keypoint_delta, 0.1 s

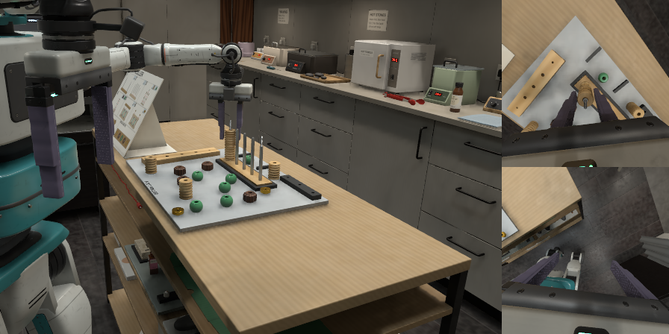R -231 219 607, 0 100 0, -18 0 -98, 128. L -55 383 1424, 0 100 0, 99 0 -13, 43. Base. Camera 493, 1 32 95, 100 -3 0

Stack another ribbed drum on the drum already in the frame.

R500500500 L500494500506501499494501501 B500500500
